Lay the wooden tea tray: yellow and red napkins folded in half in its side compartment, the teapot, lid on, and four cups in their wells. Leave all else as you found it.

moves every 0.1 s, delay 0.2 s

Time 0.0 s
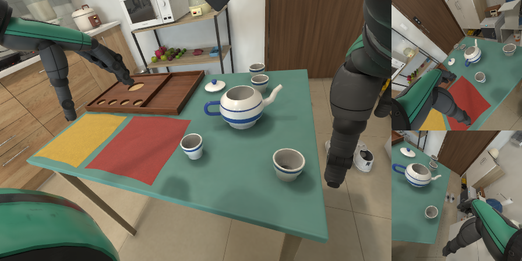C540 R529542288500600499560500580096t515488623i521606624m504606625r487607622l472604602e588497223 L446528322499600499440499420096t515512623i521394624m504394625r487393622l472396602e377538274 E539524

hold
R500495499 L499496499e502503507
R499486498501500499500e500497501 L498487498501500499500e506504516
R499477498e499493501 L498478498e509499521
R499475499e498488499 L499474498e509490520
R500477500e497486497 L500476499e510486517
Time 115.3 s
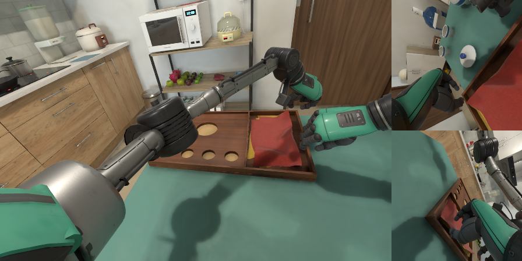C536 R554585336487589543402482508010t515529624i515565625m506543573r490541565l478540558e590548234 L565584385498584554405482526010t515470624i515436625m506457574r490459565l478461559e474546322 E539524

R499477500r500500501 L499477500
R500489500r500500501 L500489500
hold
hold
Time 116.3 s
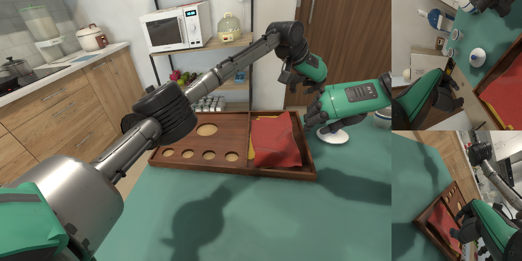C536 R554573336487589543402482508010t515529624i515564625m506543574r490540566l479539560e591542235 L565572385498584554405482526009t515470624i515436625m506457575r490460566l478461559e475539323 E539524

R485506500490507493500t500482500i500518500 L473508508490488500500t500518500i499482500
R483507500488508492500e491482511 L470508509488487500500t500518500i500482500
R484507500488509491500 L469508509488486500500t500518500i500482500
R484507500488510491500 L468509509488485500500t500518499i500484499
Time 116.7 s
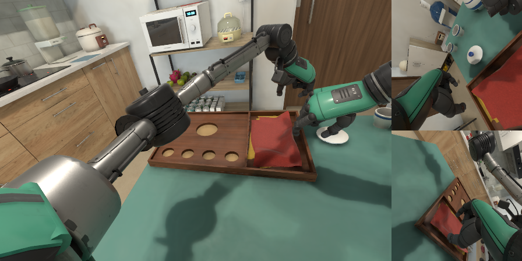C536 R551575336496594534402490517034t515513624i515581626m506543574r490540566l479539560e590539237 L557574387493589546403484516034t515487625i515419625m506456575r490460566l478461559e471541324 E539524

R483508500488510491500 L468509509488486500500i500489499
R483508500487509492500 L468509510488486500500
R484508501487509492500 L468510510488486500500
R484509501488509492500 L469510509488486500500
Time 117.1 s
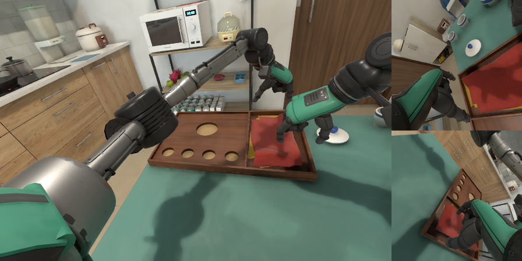C536 R545579335513598516405507531044t515506624i515587625m506543574r490540566l479539560e584532243 L543578390486595527401486498067t515509624i515397624m506456575r490460566l478461559e464542326 E539524

R486510500490508492500 L472512508489488500500
R490513500493505495500e483506511 L481513506493492500500
R495514500496502497500 L490515503497495500500
R498511499 L497510501499498500500
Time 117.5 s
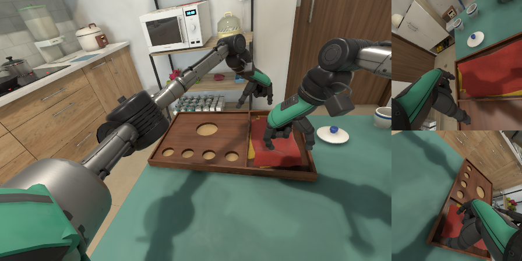C536 R539583335525597497412524540044t515506624i515587625m506543574r490540566l479539560e574529250 L531583393483598508403485481070t515511623i515396624m506456575r490460566l478461559e459543327 E539524

hold
L500499499
Le498497501
hold
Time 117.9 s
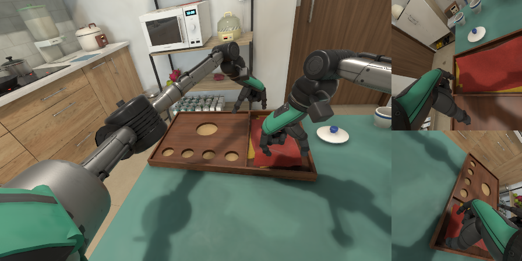C536 R538587334527596492413528541044t515506624i515587625m506543574r490540566l479539560e571532251 L528587394483598504404484478070t515511623i515396624m506456575r490460566l478461559e458545326 E539524

hold
R499507501 L500508499
R497514501 L500516499
R497519501 L500521500
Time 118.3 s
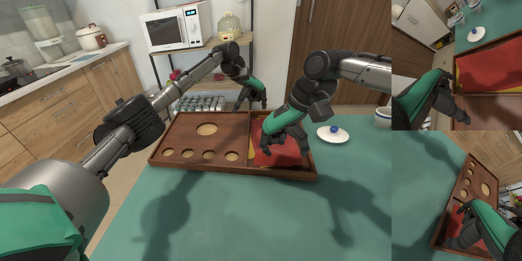C536 R538587334527596493413528541044t515506624i515587625m506543574r490540566l479539560e571532251 L528587393483598504404484478070t515511623i515396624m506456575r490460566l478461559e458544327 E539524

R499518500 L500518500
R500515500 L500515499
R501510499 L500510499
R500505499 L500505500
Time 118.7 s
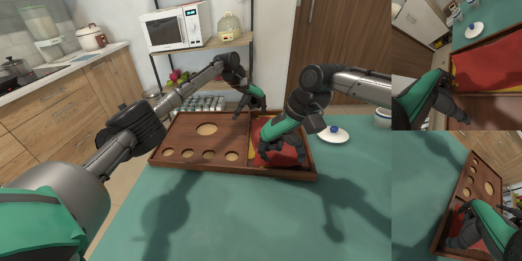C536 R537594335527596493413528540044t515506624i515587625m506543574r490540566l479539560e570535252 L528595393483598504404484478070t515511623i515396624m506456575r490460566l478461559e458548326 E539524

R500502500500501500500
R500501500
R500501500500500500500
L499501500i500501500
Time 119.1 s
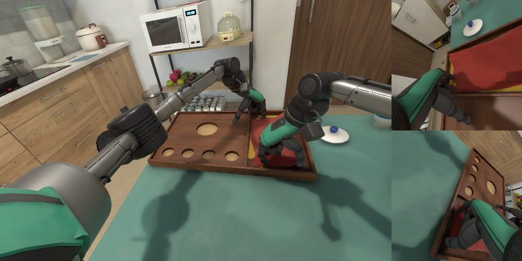C536 R537596335527596493413528541044t515506624i515587625m506543574r490540566l479539560e570537252 L528597393483598504404484478070t515511623i515396624m506456575r490460566l478461559e458549326 E539524

R497501502 L496501500
R494502505i499501500 L492501500
R491502506i499501500 L490501501
R490501506 L490500501
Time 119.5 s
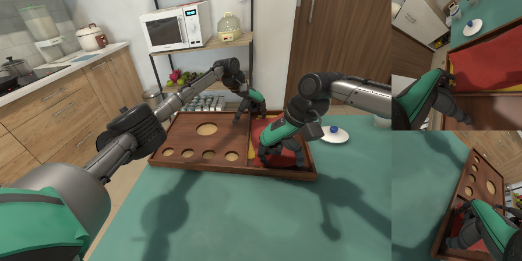C536 R536596335527596493413527541044t515506624i515586625m506543574r490540566l479539560e570537252 L527597393483598504404484478070t515511623i515395624m506456575r490460566l478461559e457549326 E539524

R492496506i500504500 L491496500
R493490505 L494490500
R496482503i500503500 L497482500
R498476500i501500500 L499475500
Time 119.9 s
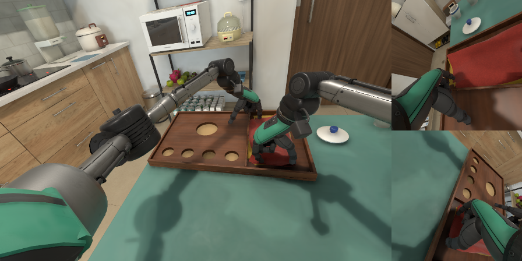C536 R533596338527596493413527541044t515506624i515586625m506543574r490540566l479539560e565537254 L523597393483598504404484478070t515511623i515396624m506456575r490460566l478461559e453549326 E539524

R500473499e500484500 L500472499
R500473499i500499500 L500474499
R500477500 L500477500
R500481500 L500481500
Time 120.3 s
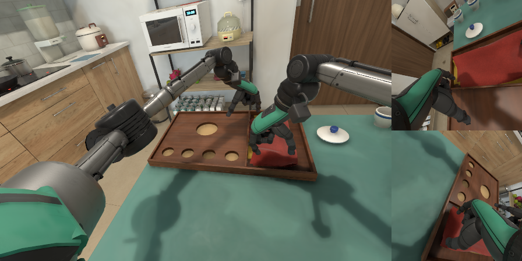C536 R532587338527596493413528541045t515506624i515588625m506543574r490540566l479539560e564533255 L523588393483598504404484478069t515511623i515396624m506456575r490460566l478461559e452546327 E539524

R500488500 L500488500
hold
hold
hold
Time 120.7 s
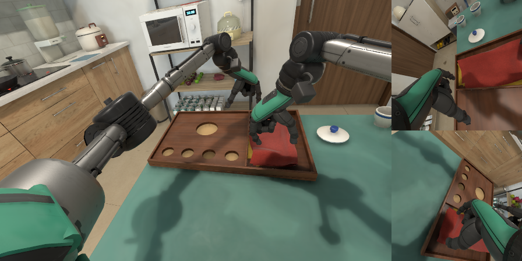C536 R532579338527596493413528541045t515506624i515588625m506543574r490540566l479539560e564529255 L523580393483598504404484478069t515511623i515397624m506456575r490460566l478461559e453543327 E539524

hold
L500499499
hold
hold
L500500500
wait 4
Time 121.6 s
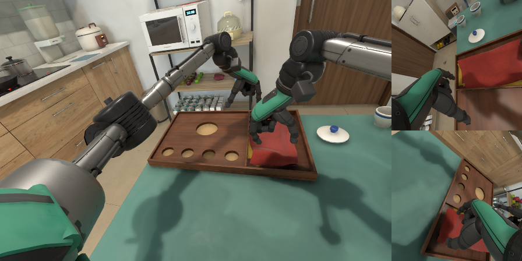C536 R532579338527596493413528541045t515506624i515588625m506543574r490540566l479539560e563529255 L523580393483598504404484478069t515511623i515397624m506456575r490460566l478461559e453543327 E539524

hold
R502508497
R504518494
R506526491
R506530491
R504528494e508510496
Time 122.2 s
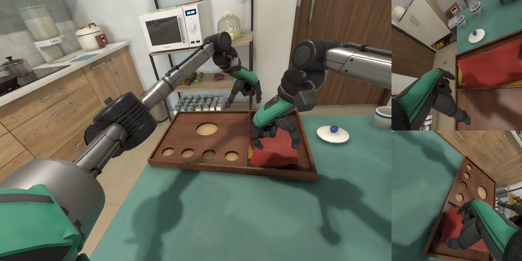C536 R533584337527596493413528541045t515506624i515588625m506543574r490540566l479539560e566530254 L523580393483598504404484478069t515511623i515397624m506456575r490460566l478461559e453543327 E539524

R502523497
R500515499
R500512499
hold
